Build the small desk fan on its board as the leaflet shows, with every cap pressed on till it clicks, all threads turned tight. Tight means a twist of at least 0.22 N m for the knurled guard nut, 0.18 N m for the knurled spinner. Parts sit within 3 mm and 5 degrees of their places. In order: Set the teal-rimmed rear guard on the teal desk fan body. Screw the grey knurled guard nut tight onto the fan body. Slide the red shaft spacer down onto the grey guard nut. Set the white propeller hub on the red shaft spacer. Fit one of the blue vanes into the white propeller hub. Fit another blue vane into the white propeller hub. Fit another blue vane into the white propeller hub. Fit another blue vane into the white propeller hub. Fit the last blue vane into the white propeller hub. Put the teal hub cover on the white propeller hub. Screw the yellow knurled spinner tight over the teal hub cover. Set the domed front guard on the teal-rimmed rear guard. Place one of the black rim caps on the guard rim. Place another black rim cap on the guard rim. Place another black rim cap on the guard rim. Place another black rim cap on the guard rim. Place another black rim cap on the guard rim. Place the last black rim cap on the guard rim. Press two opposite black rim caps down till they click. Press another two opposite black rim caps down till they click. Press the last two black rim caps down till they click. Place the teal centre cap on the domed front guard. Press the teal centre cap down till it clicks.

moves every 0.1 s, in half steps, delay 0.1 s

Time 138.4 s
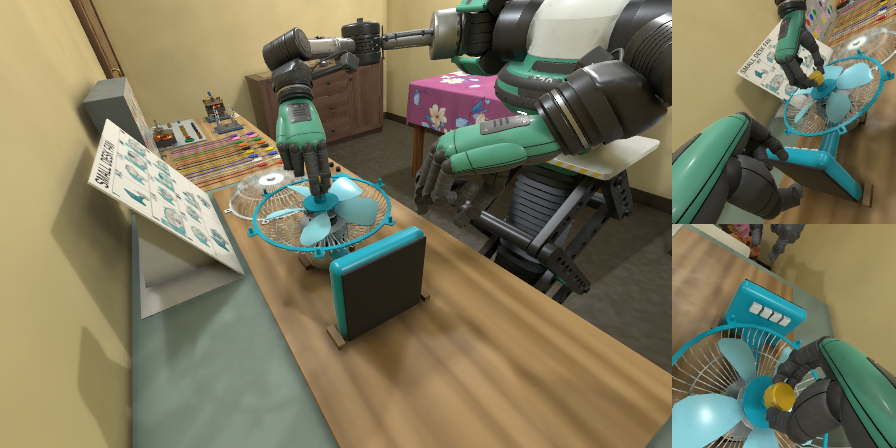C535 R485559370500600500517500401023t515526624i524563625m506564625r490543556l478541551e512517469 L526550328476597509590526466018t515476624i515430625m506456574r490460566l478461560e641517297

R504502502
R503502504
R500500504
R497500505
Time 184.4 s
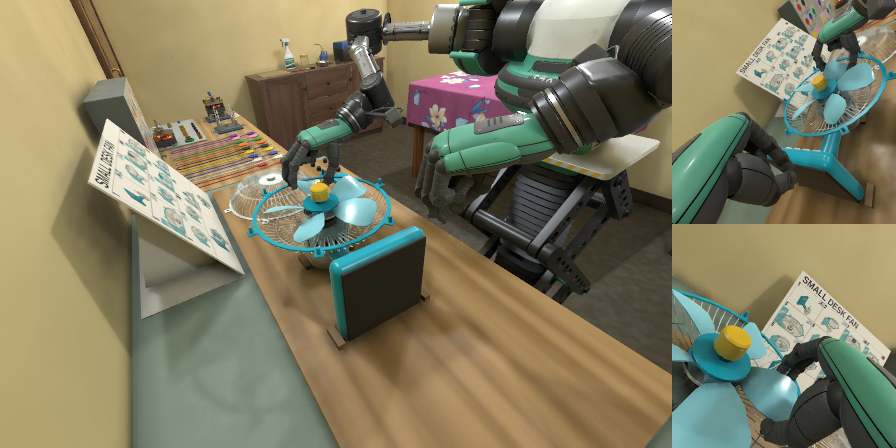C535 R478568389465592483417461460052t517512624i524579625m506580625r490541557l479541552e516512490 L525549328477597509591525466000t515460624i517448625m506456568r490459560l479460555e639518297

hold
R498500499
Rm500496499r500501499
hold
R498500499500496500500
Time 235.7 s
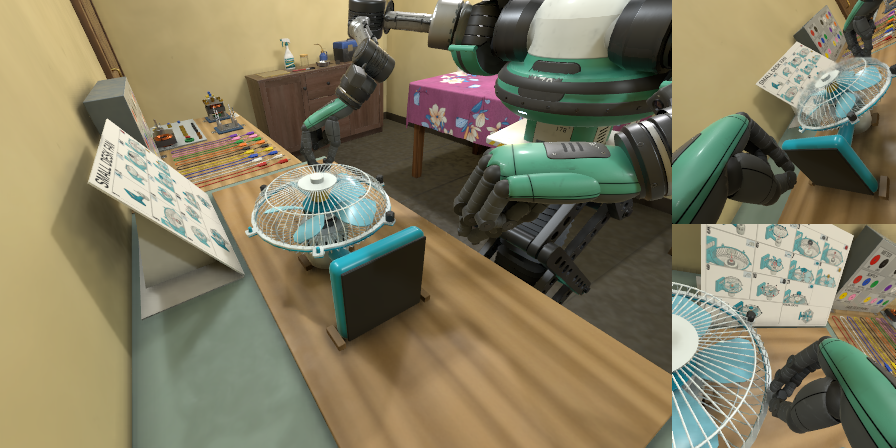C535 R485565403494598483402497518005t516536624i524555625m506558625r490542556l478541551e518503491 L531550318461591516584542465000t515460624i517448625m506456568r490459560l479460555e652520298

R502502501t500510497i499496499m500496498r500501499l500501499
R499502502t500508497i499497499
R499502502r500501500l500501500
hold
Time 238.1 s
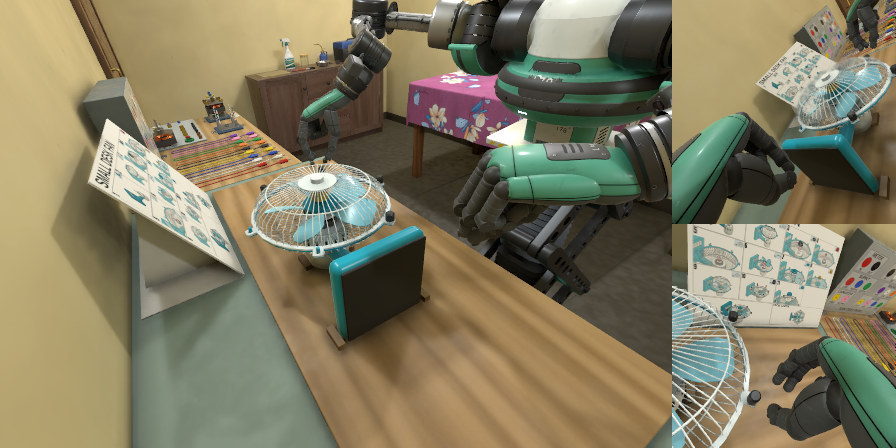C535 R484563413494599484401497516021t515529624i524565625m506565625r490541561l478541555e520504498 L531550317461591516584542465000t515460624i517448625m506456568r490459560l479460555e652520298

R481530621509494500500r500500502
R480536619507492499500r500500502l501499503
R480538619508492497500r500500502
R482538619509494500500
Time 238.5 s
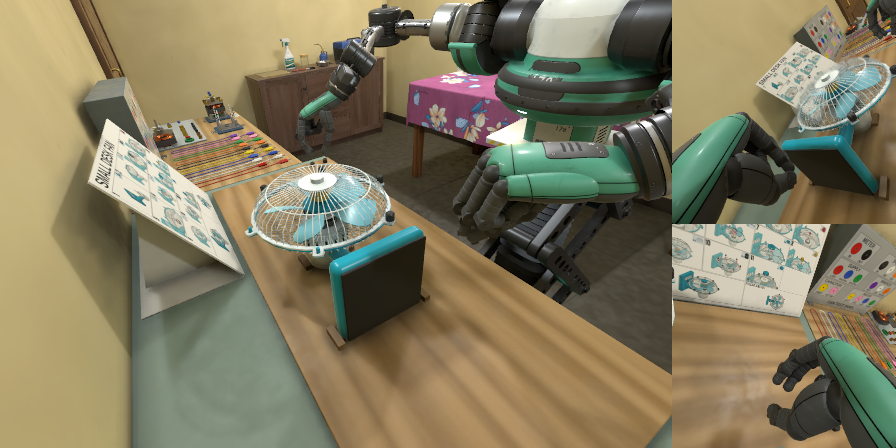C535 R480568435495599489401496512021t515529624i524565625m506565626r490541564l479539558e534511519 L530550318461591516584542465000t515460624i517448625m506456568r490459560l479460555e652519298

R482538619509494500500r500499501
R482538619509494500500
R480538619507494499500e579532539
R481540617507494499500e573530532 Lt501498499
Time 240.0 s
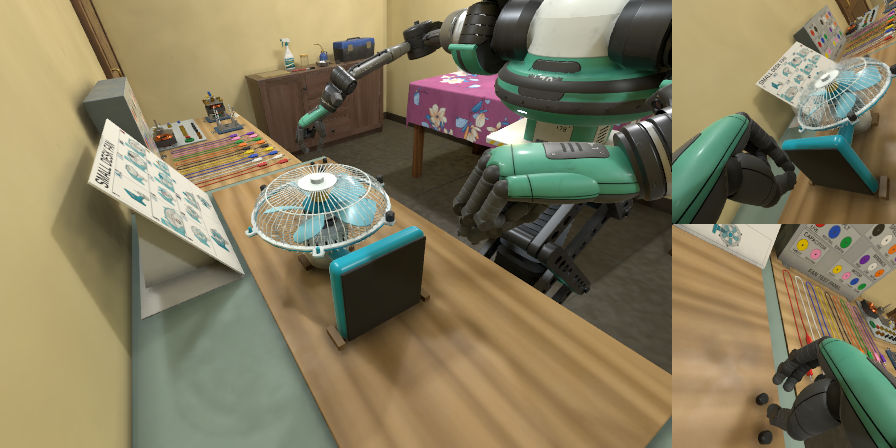C535 R472587484496600500400496501021t515529624i524565625m506565626r490540566l479538559e564524537 L530550318461591516584542465000t515460623i517448625m506456568r490459560l479460555e652519298

hold
hold
R498522499501500498500
R494546499
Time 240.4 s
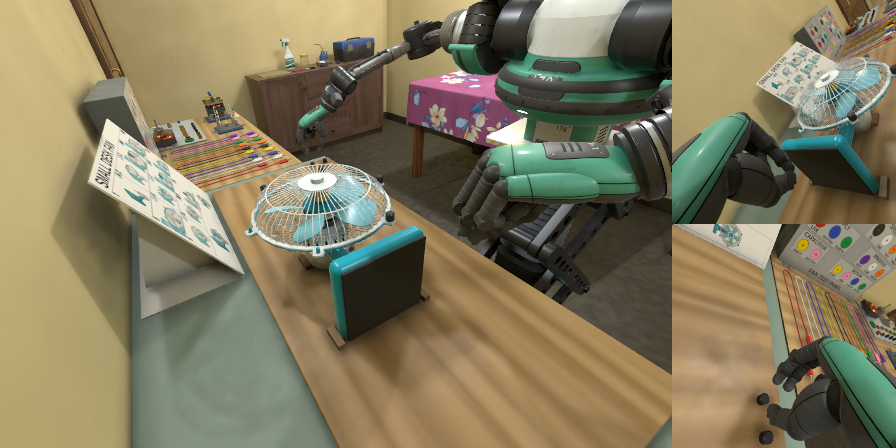C535 R472587484496600500400496501021t515529624i524565625m506565626r490540566l479538559e564524537 L530550318461591516584542465000t515460623i517448625m506456568r490459560l479460555e652519298

R494554499
R496546498
R500528500
hold
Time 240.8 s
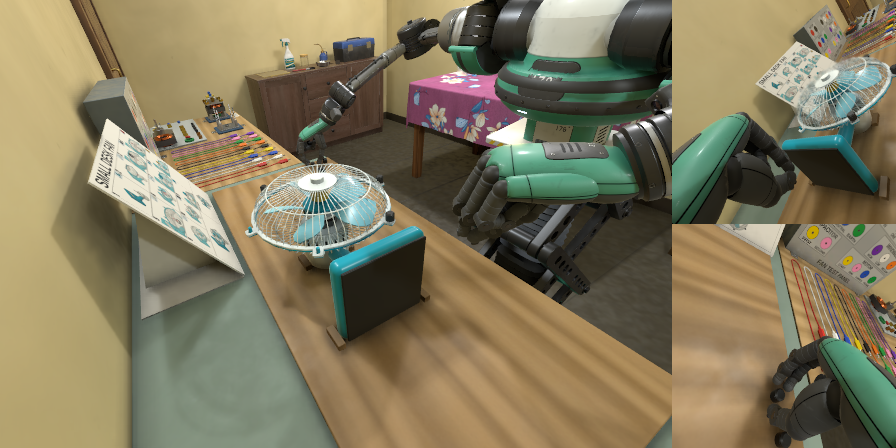C535 R471598484497600500400497501021t515529624i524565625m506565626r490540566l479538559e560522535 L530550318461591516584542465000t515460623i517448625m506456568r490459560l479460555e652519298

hold
Rt500499500
Rt500501501i500497500m500496500
R499500502t500504501i500495500m500494500
R499498502t500504500i500495500m500494500
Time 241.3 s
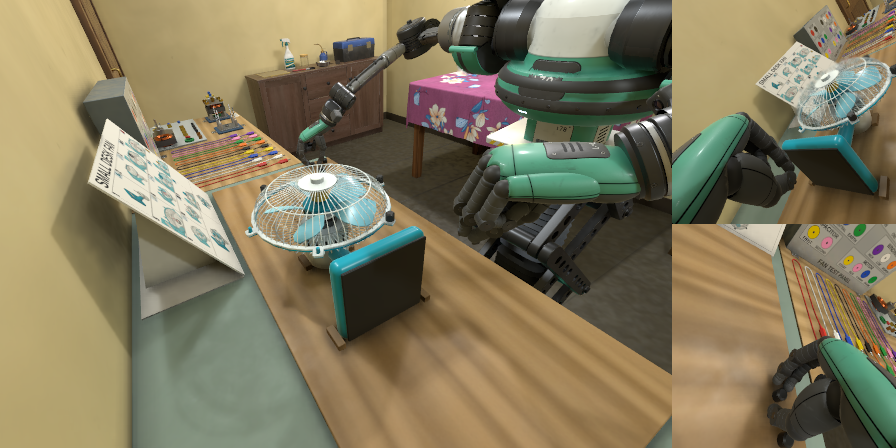C535 R471598484497600500400497501020t515529624i524565625m506565626r490540566l479538559e559522535 L531550317461591516584542465000t515460623i517448625m506456568r490459560l479460555e652519298

R499498502t500507500i500494500m500494500
Rt500507500i500494500m500494500
Rt500501500i500494500m500499500
Ri500494500m500499499
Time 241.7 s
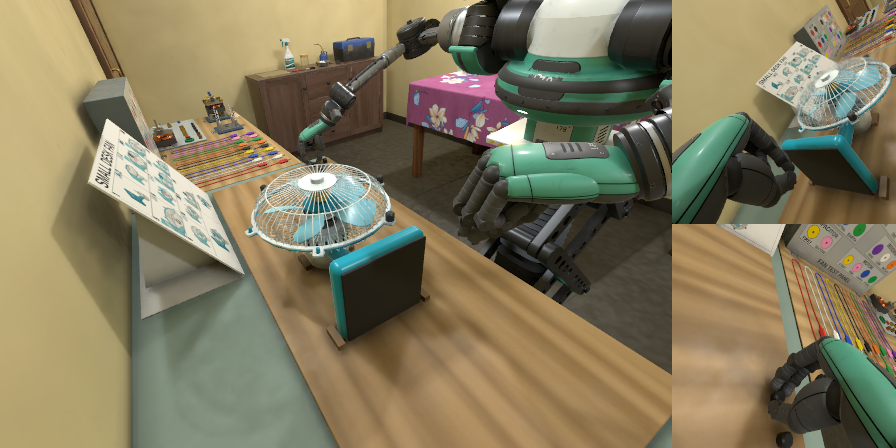C535 R471597484497600500400497501009t515533625i524557626m506558626r490540566l479538559e560522535 L530550318461591516584542465000t515460623i517448625m506456568r490459560l479460555e652519298

Rt500507498i499498499m500496498
Rt501512497i499498499m500494498r500500499l500501499
R500494500t501514496i499498498m500493497r500500497l501500497
R500470500500498500500i499496498l501500497
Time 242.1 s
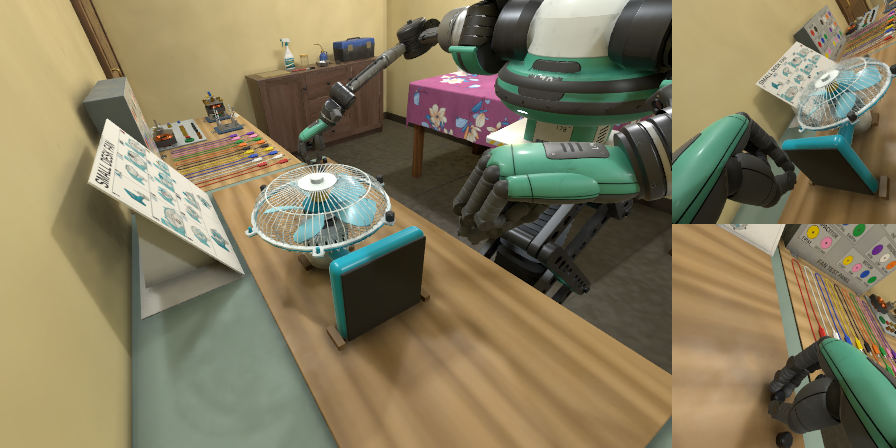C535 R471597484497600500400497501007t515534625i524555626m507557626r490540566l479539559e560522535 L530550318461591516584542465000t515460623i517448625m506456568r490459560l479460555e652519298

R500440496t501511497m499493497r500500497l501501497
R503408475498496499500r500500497l501500497
R505390452498492499500
R507396424500490500500t501512496i499495498r500500497l500500498
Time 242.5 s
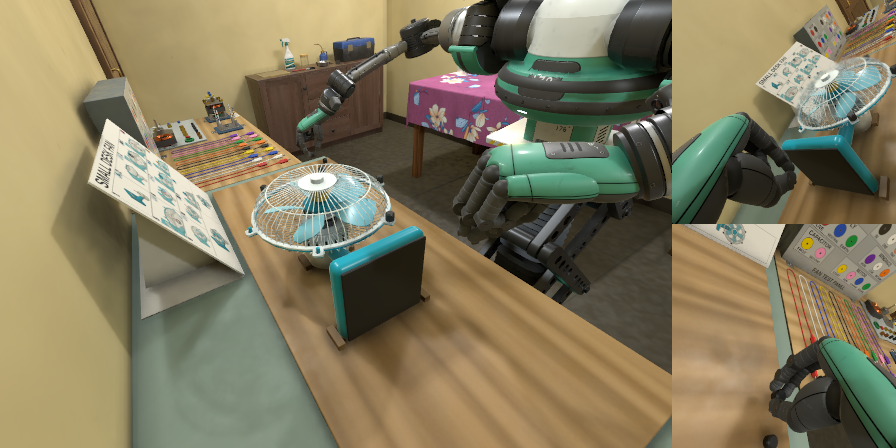C535 R471586482497600500400497500006t515535625i524555625m506557626r490540562l479539555e562522536 L530550318461591516584542465000t515460623i517448625m506456568r490459560l479460555e652519298

R509414400500492500500t501513496m500492497l500501498
R511436382500492500500t501514496i498494498r500501497
R514452372500492500500
R513464369500494500500m499491496l500501499
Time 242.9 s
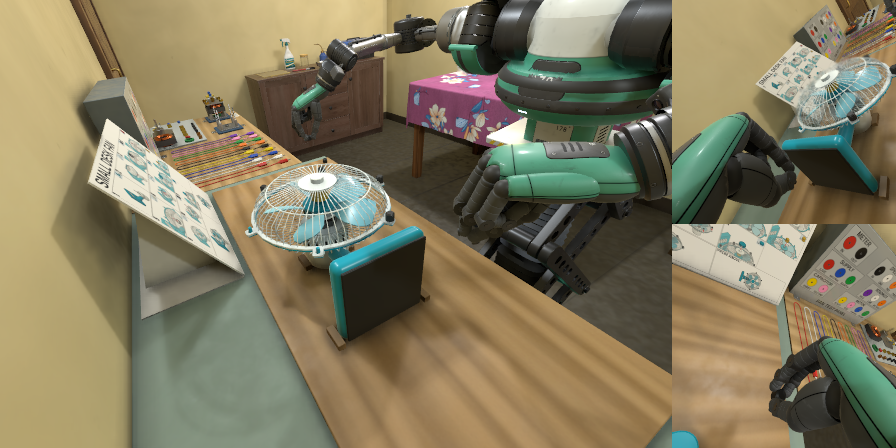C535 R473568463496600499400496494005t516536625i524555625m507557626r490540559l479540553e553518533 L531550318461591516584542465000t515460623i517448625m506456568r490459560l479460555e652519298

R514468367500494500500r499501499
R514470367498492499500
R514472365498492499500e417456413
R514470367500494500500r500501499l500501499e425454401
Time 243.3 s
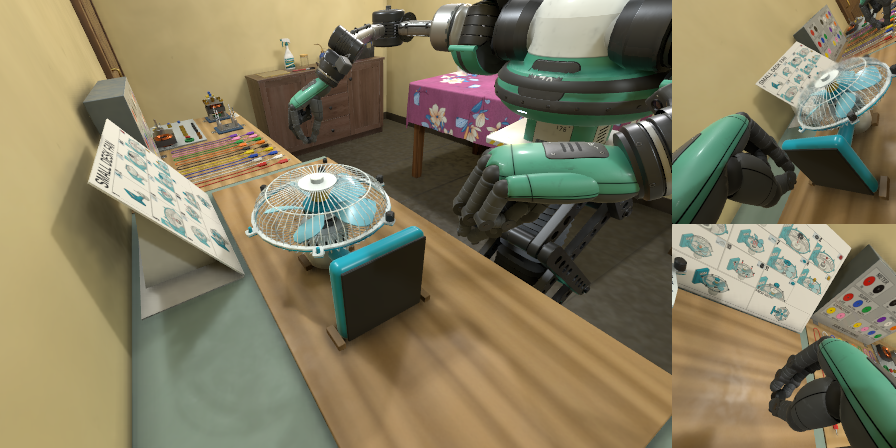C535 R476561436497600500401497489005t515536625i524555625m506557626r490541557l479541552e534511519 L530550318461591516584542465000t515460623i517448625m506456568r490459560l479460555e652519298

R514468367499494502500e436456395
R516470366500492500500e445464390
R515470368500492500500e457464385
R515470368497492501500
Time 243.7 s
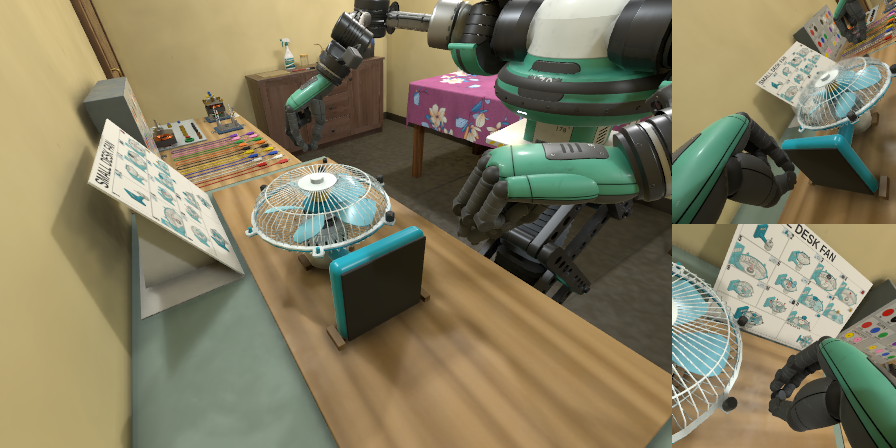C535 R478556412497600499401497485005t515536625i524555625m506557626r490542556l478542551e520503497 L530550318461591516584542465000t515460623i517448625m506456568r490459560l479460555e652520298

R515470368497494501500
R515470368500494500500
R515472368500492500500e498482373
R515474368497492501500e509482378
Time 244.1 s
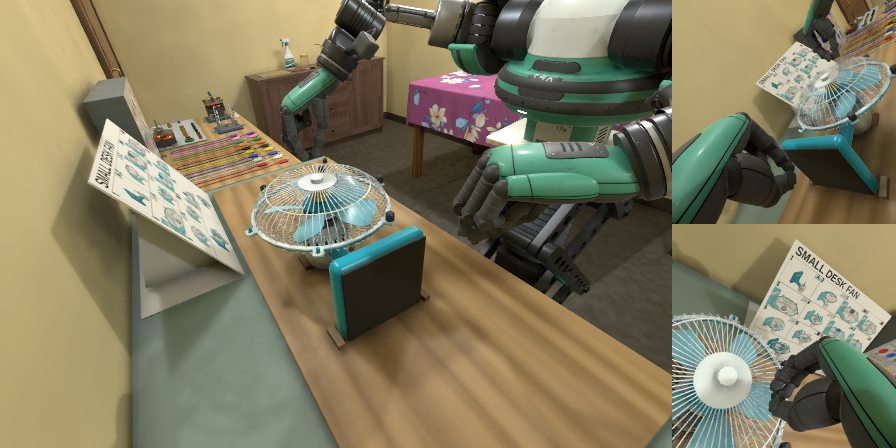C535 R482549382497600500402497480005t515536625i524555625m506557626r490542556l478542551e515498472 L530550318461591516584542465000t515460623i517448625m506456568r490459560l479460555e652519298

R515476368497492501500
R515490368497492501500
R514516372499492502500
R510552394499490502500
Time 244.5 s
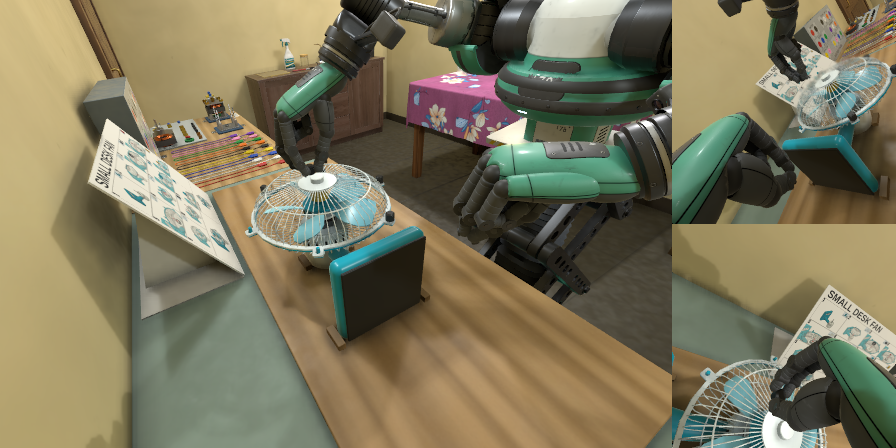C535 R485545354498600499403497474005t515536625i524555625m506557626r490542556l478542551e518496447 L531550317461591516584542465000t515460623i517448625m506456568r490459560l479460555e652519298

R508580422499490502500t500514496r500501499e525544428
R503578460e513536462
R501558485499496502500e505524485
R497530501
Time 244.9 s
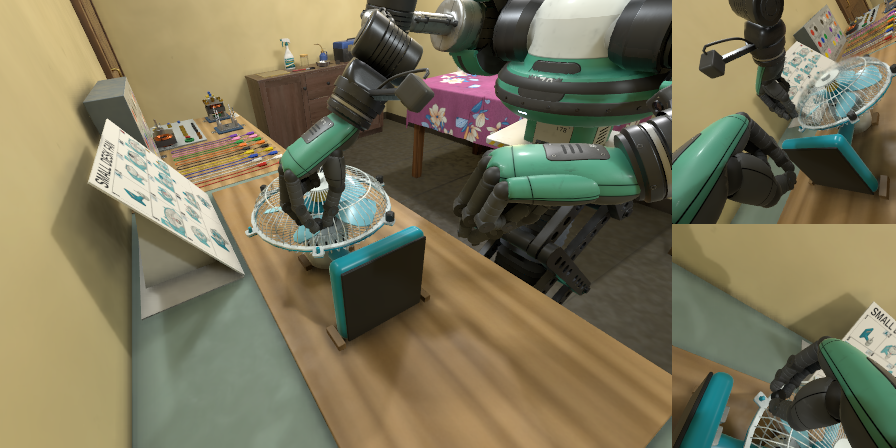C535 R487556337498600499405497469005t515536625i524555625m506557626r490543556l478542551e524504430 L531550317461591516584542465000t515460623i517448625m506456568r490459560l479460555e652520298

hold
R499500502
hold
hold
R497504501
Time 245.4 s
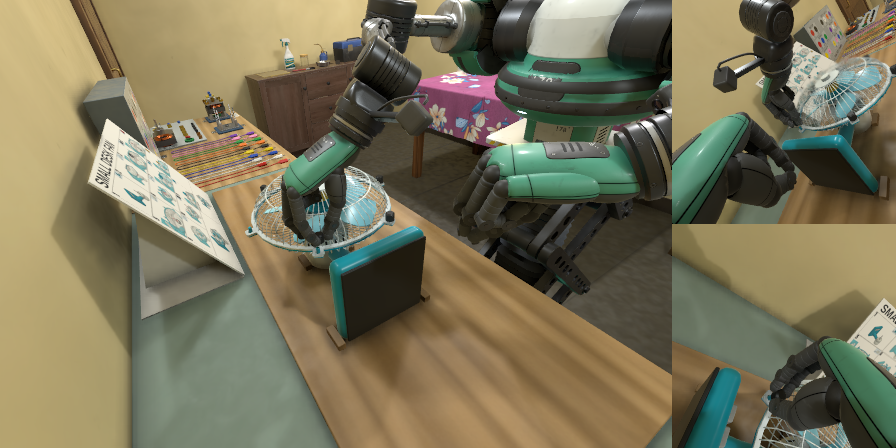C535 R487562337497600499405497468005t515536625i524555625m506557626r490543556l478542551e524506430 L531550317461591516584542465000t515460623i517448625m506456568r490459560l479460555e652519298

R496508500497500501500
R494510499
R496510498
R498512499
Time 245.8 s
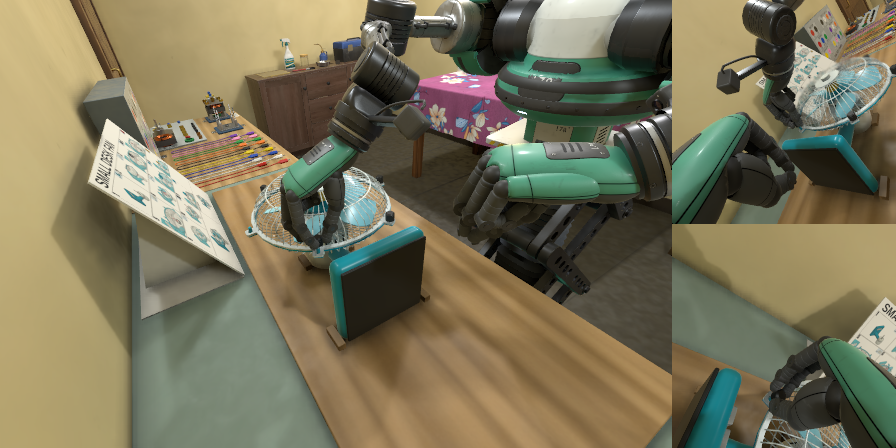C535 R486563336496600498405496468005t515536625i524555625m506557626r490543556l478542551e523507430 L530550317461591516584542465000t515460623i517448625m506456568r490459560l479460555e652519298

R502512501
R502512501
R500508500
R500506500
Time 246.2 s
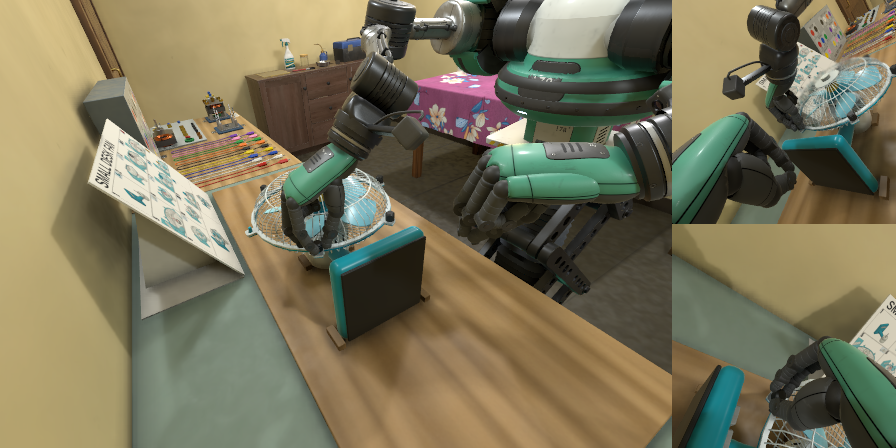C535 R486566336496600498405496468005t515536625i524555625m506557626r490543556l478542551e523508430 L530550317461591516584542465000t515460623i517448625m506456568r490459560l479460555e652519298

hold
hold
R500498500t500512496i499495499m500493497
Rt500506498i500498499m500497498
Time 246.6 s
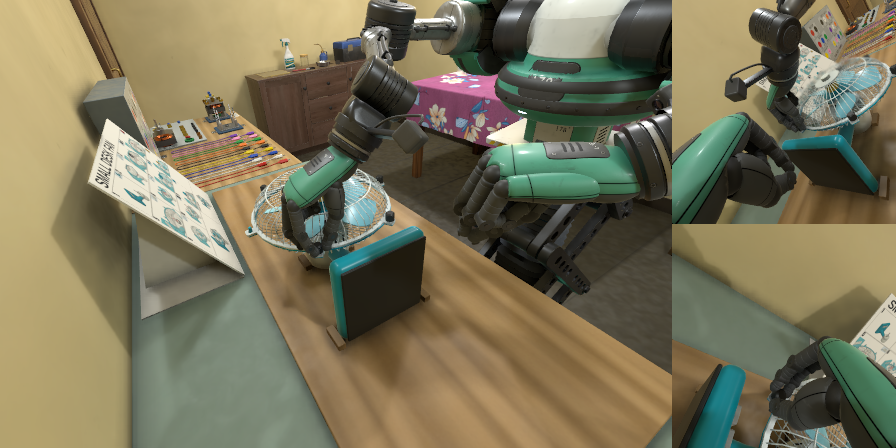C535 R486566336496600498405496468005t515536625i524555625m506557626r490543556l478542551e523508430 L531550318461591516584542465000t515460623i517448625m506456568r490459560l479460555e652519298

R500498500t500499500i500500499m499500500
Ri500501500m500501500
Rt500499500i500502500m500501500
Rt500498500i500503500m500502500
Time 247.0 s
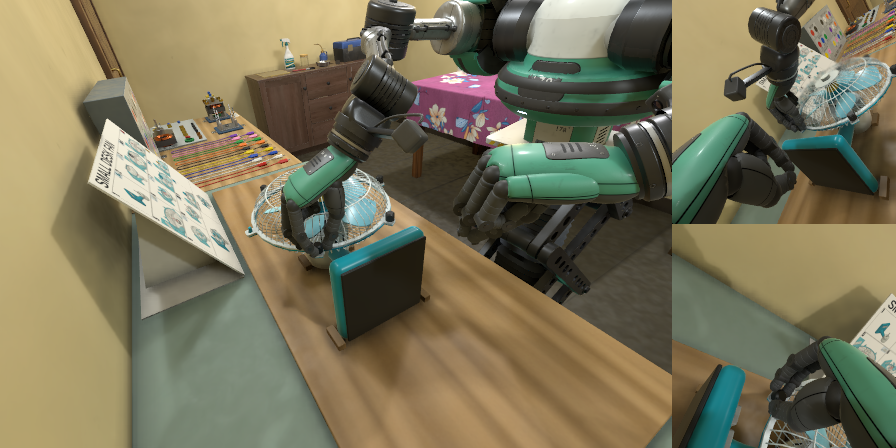C535 R486566336496600498405496468008t515534625i524556625m506558626r490543556l478542551e523508430 L530550317461591516584542465000t515460623i517448625m506456568r490459560l479460555e652520298

Rt500496500i500504500m500504500
R500492500t500495499i500507500m500506499r500498504l500498504
R501470503499498502500t500497499i500505500m500504499l500499503
R499446511498490504500t500499499r500498507l501498505
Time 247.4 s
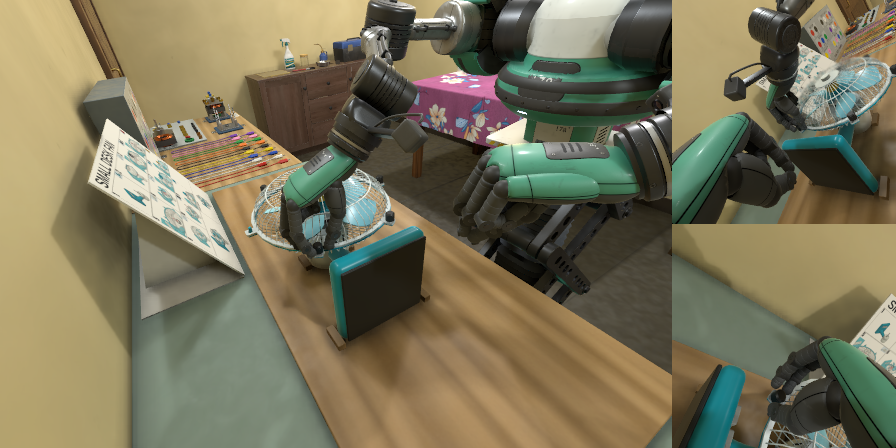C535 R486566336496600498405496468014t515531625i524560625m506562626r490543556l478542551e523508430 L530550317461591516584542465000t515460623i517448625m506456568r490459560l479460555e652520298

R494424537499474506500
R488420567497462507500m500499500r500500504l500500502e462456606
R482436600497458507500r500500502l500500502e461462641
R480462619497458507500r500500502l500499502
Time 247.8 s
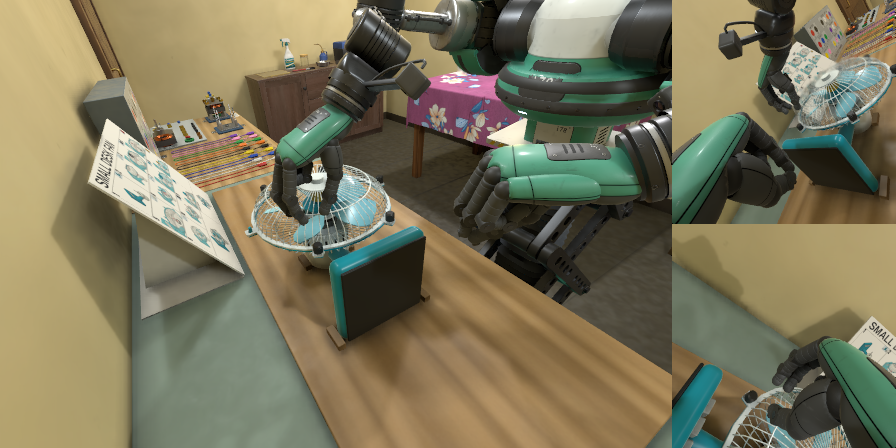C535 R485552343493600496412492453020t515529624i524564625m506564625r490540563l479539556e518501442 L531550317461591516584542465000t515460623i517448625m506456568r490459560l479460555e652519298

R480484628496460505500r500500502l501499503
R480492628496460505500
R480500628496462503500e513520652
R479500629496464503500e527522641
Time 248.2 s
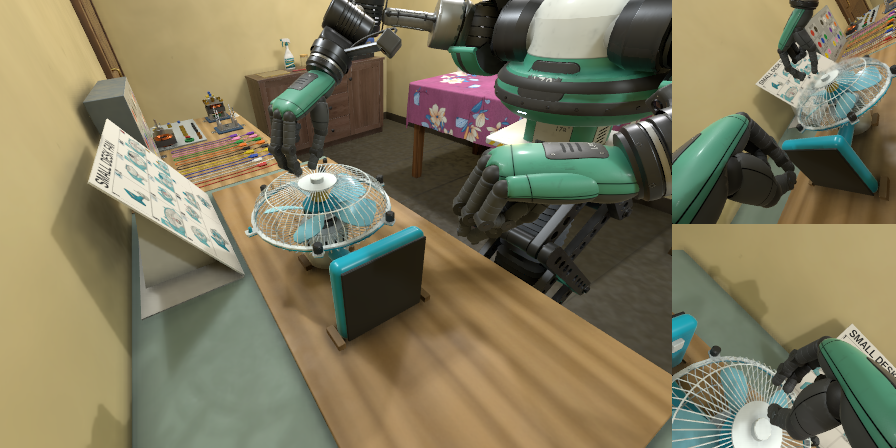C535 R481547367490599490429486431019t515529624i524564625m506563625r490540566l479539559e514501474 L530550318461591516584542465000t515460623i517448625m506456568r490459560l479460555e652520298

R479500629495464502500e539526633
R479502629495464502500
R479504629495464502500
R477506629495464502500
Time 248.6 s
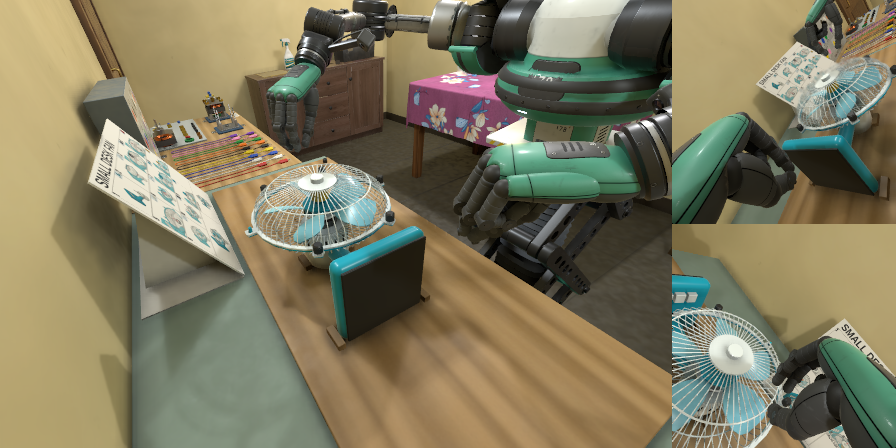C535 R477547393490598484449481416019t515529624i524564625m506563625r490541566l479539560e522506501 L530549318461591516584542465000t515460623i517448625m506456568r490459560l479460555e652519298

R477508629495462502500
R480512619493464501500
R485518594493468501500
R487520565496476500500
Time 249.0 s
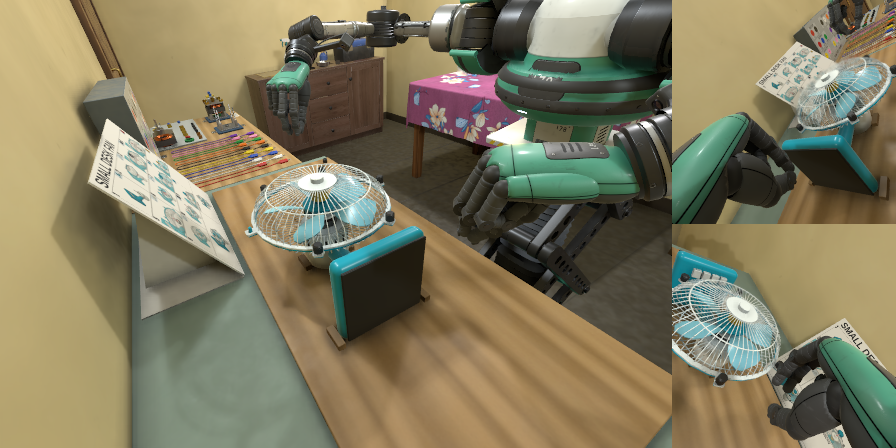C535 R473548416492597478470477408019t515529624i524564625m506563625r490540566l479539560e533512517 L530550318461591516584542465000t515460623i517448625m506456568r490459560l479460555e652519298

R494512532498486499500
R498506510
hold
hold
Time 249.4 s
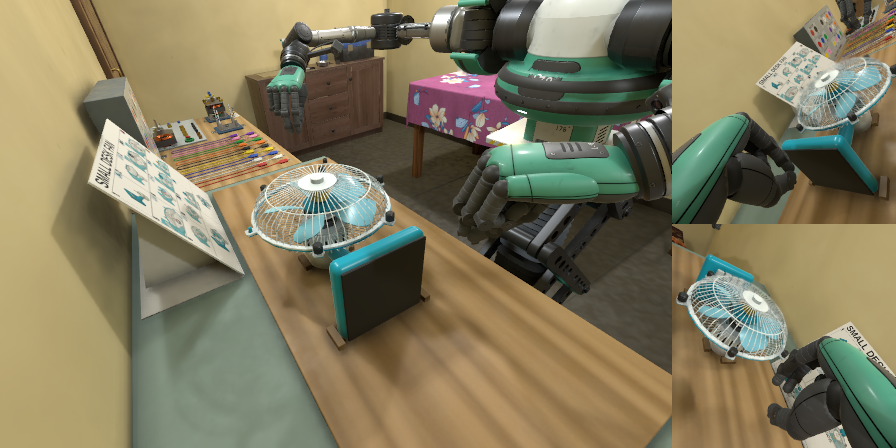C535 R471551427495596474483473405019t515529624i524564625m506563625r490541566l479539560e535514520 L530550318461591516584542465000t515460623i517448625m506456568r490459560l479460555e652519298

B501500500
B505500502
B510501505
B512501505
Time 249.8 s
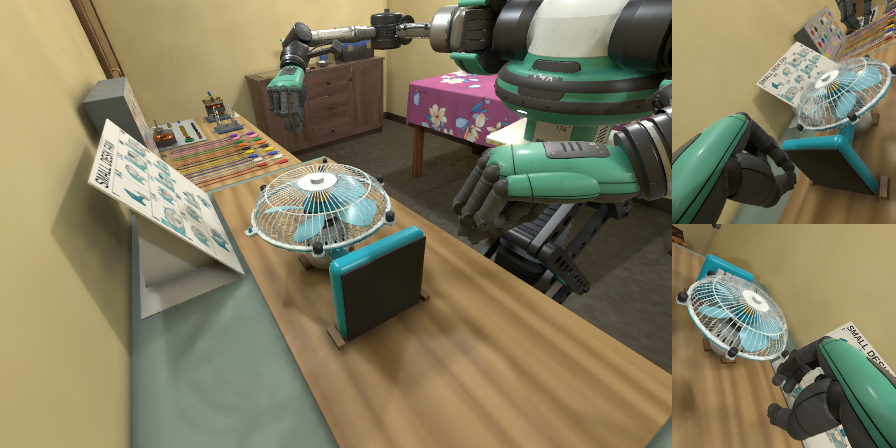C535 R471551426495596474483474405019t515529624i524564625m506563625r490541566l479539560e534514519 L530549317461591516584542465000t515460623i517448625m506456568r490459560l479460555e652519298

hold
hold
hold
hold
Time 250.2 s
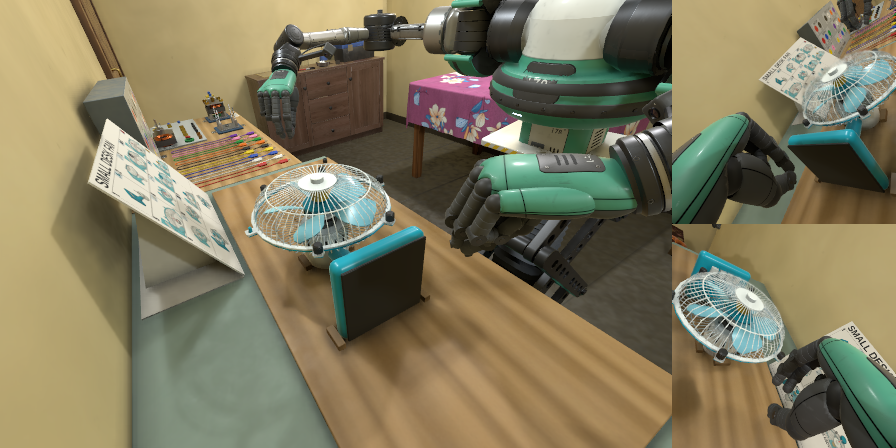C535 R467552422496597474484474405019t515529624i524564625m506563625r490541566l479539560e530514517 L527550314461591516584542466000t515460623i517448625m506456568r490459560l479460555e650519297

hold
hold
hold
hold
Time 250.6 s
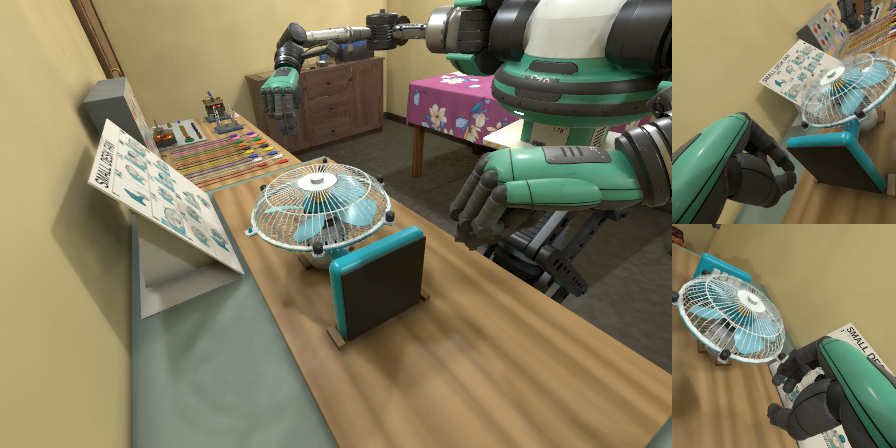C535 R468551423495596474484474405019t515529624i524564625m506563625r490541566l479539560e531514517 L529550315461591516584542466000t515460623i517448625m506456568r490459560l479460555e650519297

hold
hold
R501502503i500501500m500501500 L499498502
R505512522502498501500t500499500m500502500 L496496513499500497500
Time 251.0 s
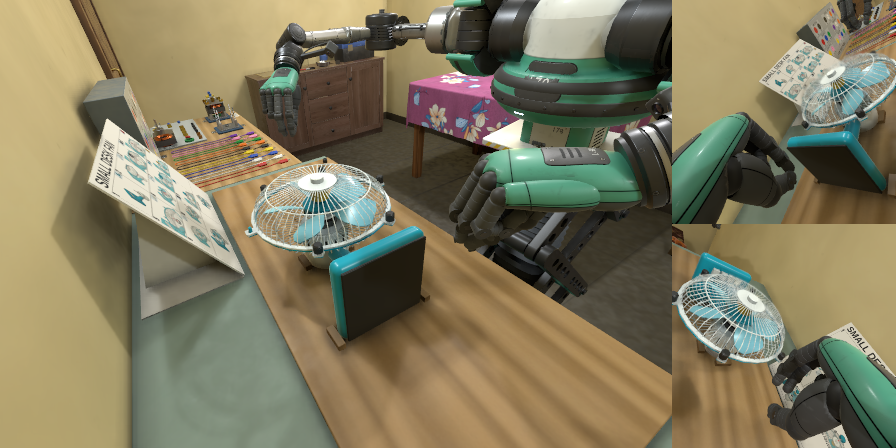C535 R468551423495596474484474405019t515529624i524564625m506563625r490541566l479539560e531514517 L529550315461591516584542466000t515460623i517448625m506456568r490459560l479460555e650519297

R512522548505498503500 L493494528497498492500
R520536578509496504500 L491490551494498486500
R525546601511494505500 L487488565493496481500
R527552611511494505500 L487496558493496481500t501497500
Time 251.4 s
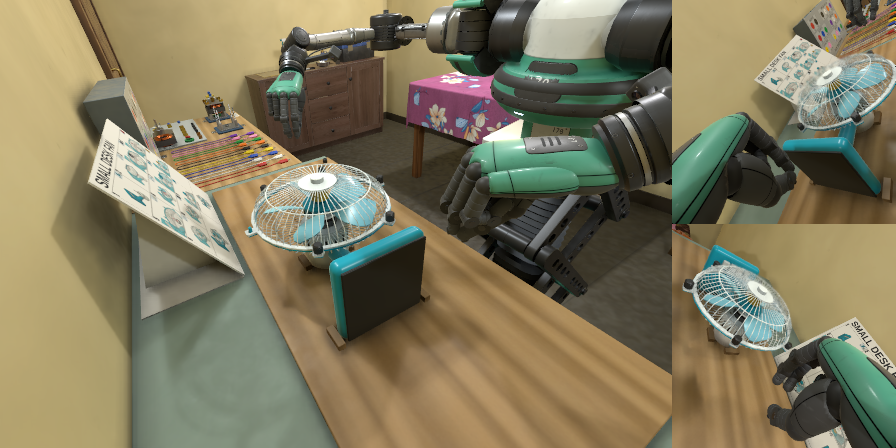C535 R470555432494597477486477404021t515529624i524565625m506565625r490541566l479539560e536515522 L527549320466593514586537466000t515460623i517448625m506456568r490459560l479460555e647519296

R527552611511494505500 L490506540494496486500
R528552609513492506500 L495508520495498491500
R529552610513492506500
R529552610513494506500
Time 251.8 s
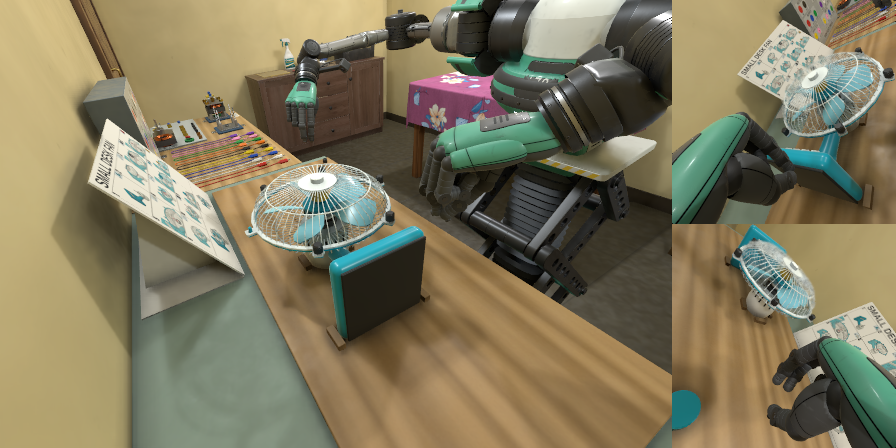C535 R475566455490598485491484402021t515528624i524565625m506565625r490541566l479539560e549515530 L526549329476597509591526467000t515460624i517448625m506456568r490459560l479460555e640518296

R528554609511494505500e556506522
R527556606510494507500
R524558603512492508500 L500500500
R518552582511494505500
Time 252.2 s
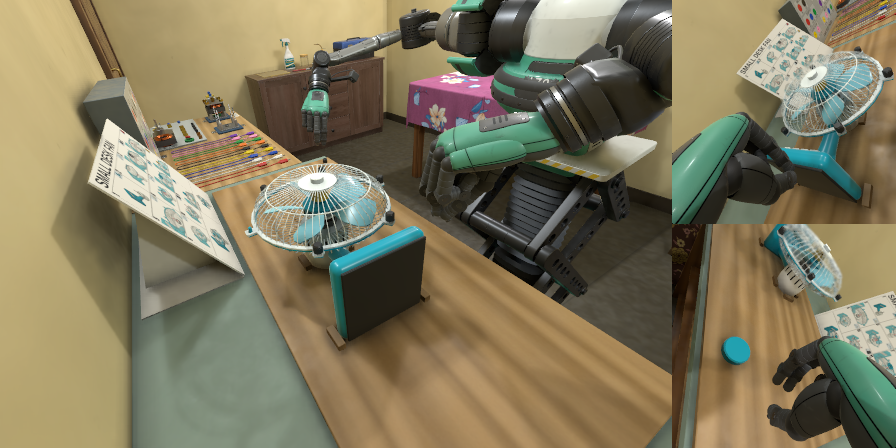C535 R481578478486599491496491401021t515528624i524565625m506565625r490541566l479539560e561516535 L526549329476597509591526467000t515460624i517448625m506456568r490459560l479460555e640518295

R512544554507496503500
R505526527505498503500
hold
hold
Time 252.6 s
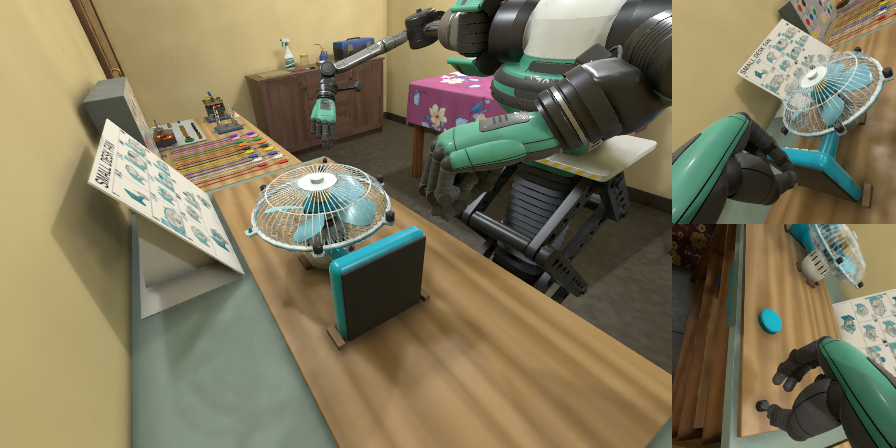C535 R484587490483598496500496400021t515528624i524565625m506565625r490541566l479539560e565516536 L526549329476597509591526466000t515460624i517448625m506456568r490459560l479460555e640518295

R500498500
R500504500
R494524499
R486546498
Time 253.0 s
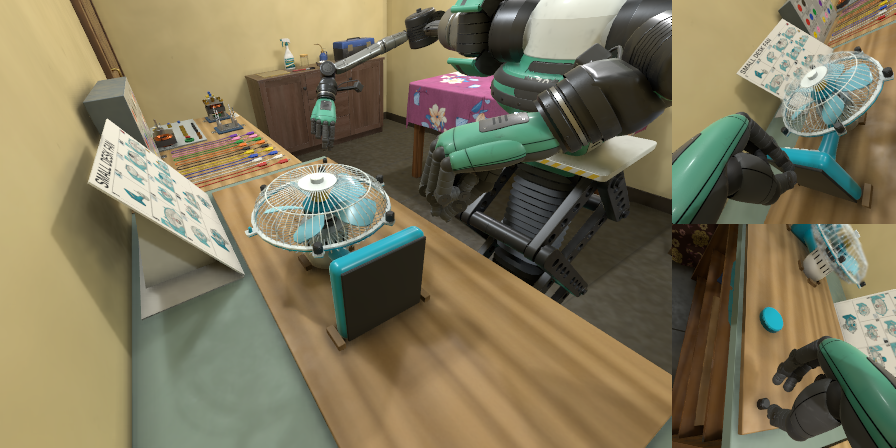C535 R484587491482598497500497400021t515528624i524565625m506565625r490541566l479539560e565516536 L526549329476597509591526466000t515460624i517448625m506456568r490459560l479460555e640518295

R485554499
R487548498
R494528499
hold
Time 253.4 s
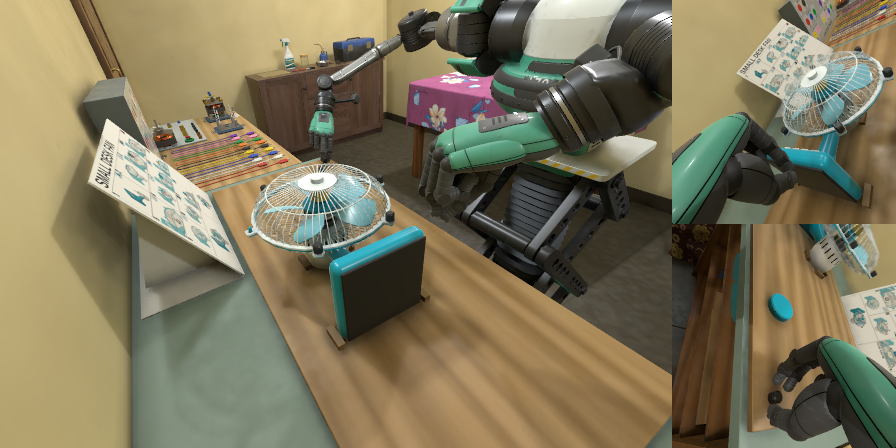C535 R481597490483598497500497400021t515528624i524565625m506565625r490541566l479539560e560517535 L526549329476597509591526466000t515460624i517448625m506456568r490459560l479460555e640518295

R501504503
Ri500501500
Rt500503500i500499500m500497500
R501500503t500505500i500496500m500495500
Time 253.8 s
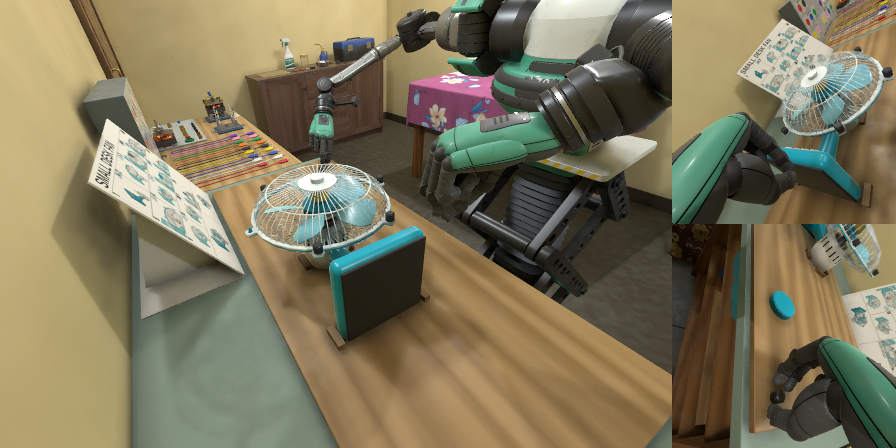C535 R481597490482598497500496400021t515529624i524564625m506565625r490541566l479539560e559517534 L526549329476597509591526466000t515460624i517448625m506456568r490459560l479460555e640518295

R503498504m500495500
Rt500504500i500495500m500495500
R502498501t500504500i500495500m500495500
Rt500504500i500495500m500494500
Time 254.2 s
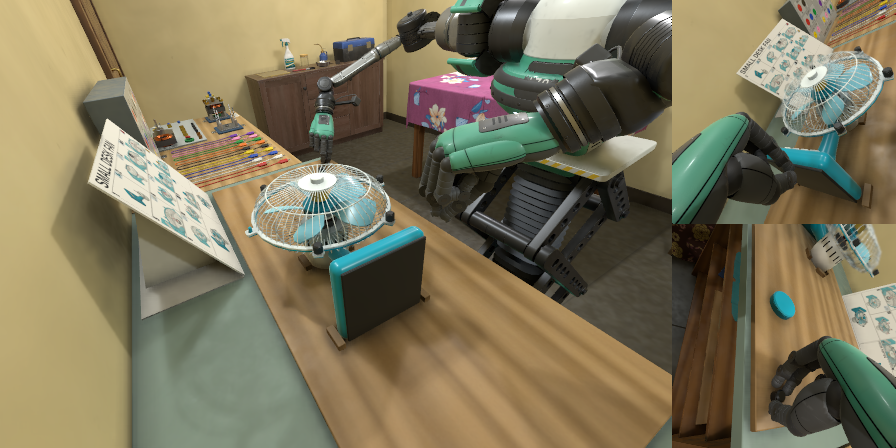C535 R481597491482598497500497400012t515533624i524561625m506560626r490541566l479539560e560517535 L526549329476597509591526466000t515460624i517448625m506456568r490459560l479460555e640518295

R500498500t500499500i500495500m500500499
Ri500495500
Ri500494500
Rt500504499i499499499m500498499
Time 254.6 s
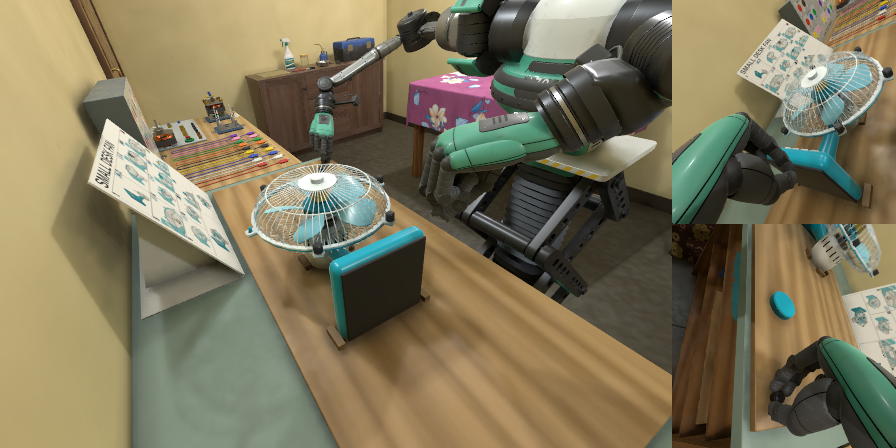C535 R481597491482598497500497400010t515532625i524555626m506559625r490541566l479539560e560517535 L526549329476597509591526466000t515460624i517448625m506456568r490459560l479460555e640518295

Rt501509498i499499499m500496499r500500499l500501499
Rr500500497l500500498
Ri499498499l500500497
Rt500507498i499497499m500495498r500500497l501500497
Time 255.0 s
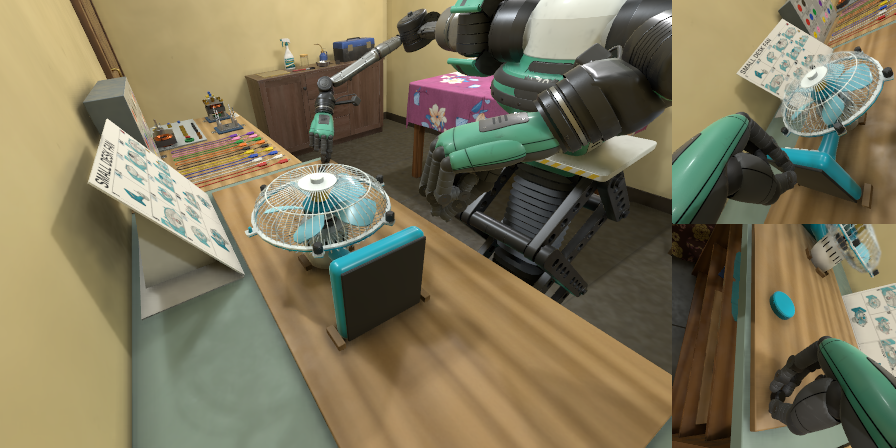C535 R481597491482598497500497400007t515535624i524555625m506559625r490541564l479539558e560517535 L526549329476597509591526466000t515460624i517448625m506456568r490459560l479460555e640518295

Rt500508498r500500497
Rr500500497l501501498
R501498498r500500497l500500498
R501482489
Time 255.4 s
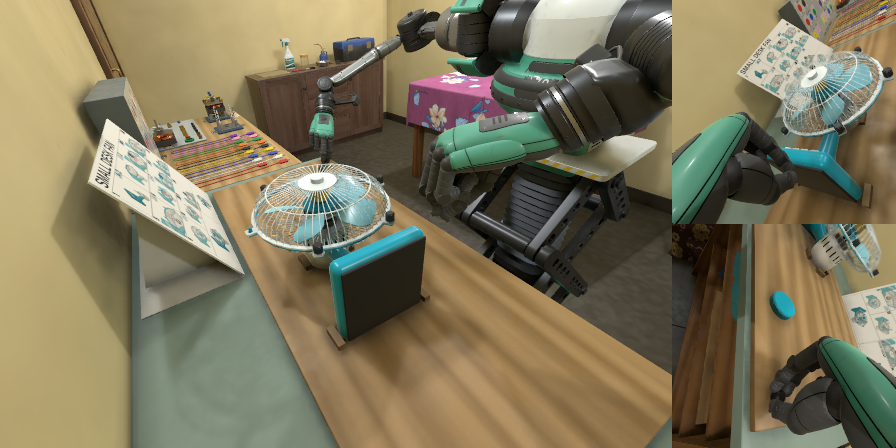C535 R481597491482598497500497400007t515535624i524555625m507558625r490540561l479540555e560517535 L526549329476597509591526466000t515460624i517448625m506456568r490459560l479460555e640518295

R500464473498498499500r500501497l500501498
R494450439498496499500
R485446406500496500500 Lt500498499
R480444384500496500500r499501499l500501499
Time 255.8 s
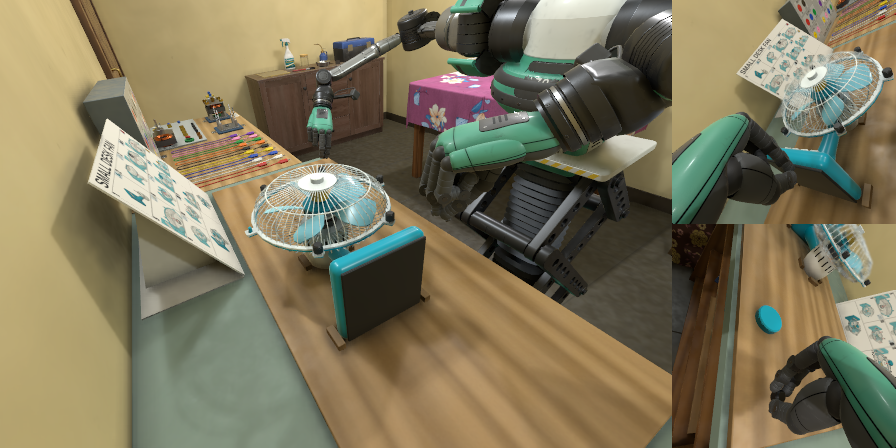C535 R481591485483598496501496400007t515535624i524555625m507558625r490541558l479540553e559516535 L526549329476597509591526466000t515460624i517448625m506456568r490459560l479460555e640518295

R478446376500494500500
R478448374500494500500
R478450376500494500500
R479450377
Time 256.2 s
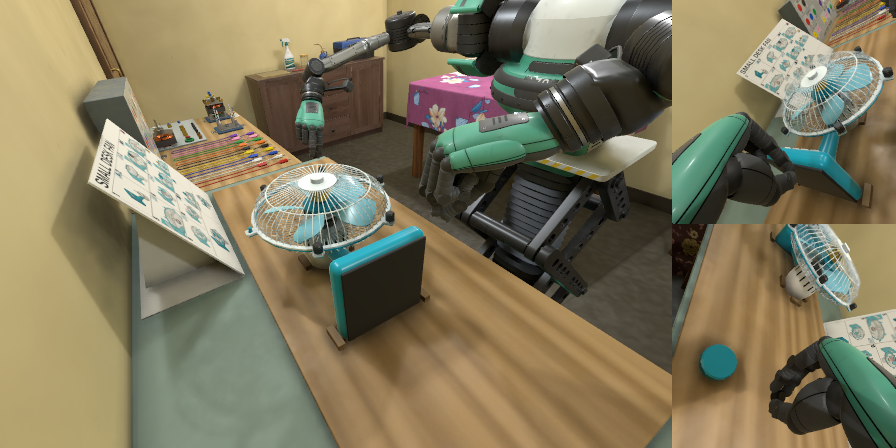C535 R476579457483599496505497400007t515535624i524555625m507558625r490542557l478541552e548516530 L526549329476597509591526466000t514460624i517448625m506456568r490459560l479460555e640518295

R479450377499496502500
R478450376499494502500e425494439
R478450376e426484431
R477450376499496502500m499494497r500501499e429482421 Lt501497499
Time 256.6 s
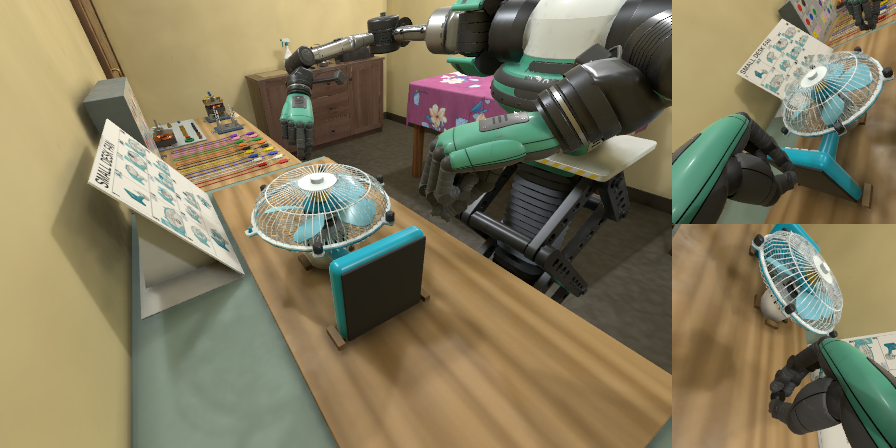C535 R471569431484599495509497400007t515535624i524555625m507558625r490542557l478541552e533516519 L526549329476597509591526466000t514460624i517448625m506456568r490459560l479460555e640518295

R479450377499494502500t500510497i499496498l500500499e434484415
R480450375t500511496m499493497e439482406
R480450375498496499500
R477450376498494499500
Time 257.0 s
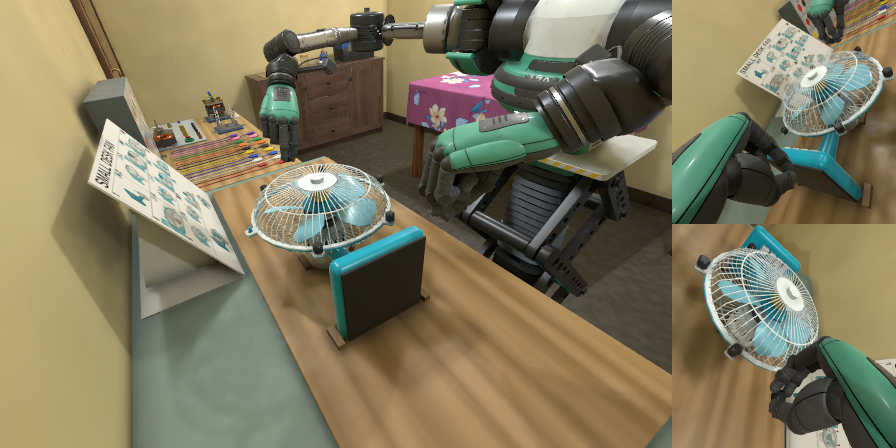C535 R467560409483598495512497401006t515535624i523554625m506558625r490543556l478541551e519512501 L526549329476597509591526466000t515460624i517448625m506456568r490459560l479460555e640517296

R478450376499494502500t500510497
R479452377499496502500
R480456375499496502500e481478369
R478472374499494502500e493482357
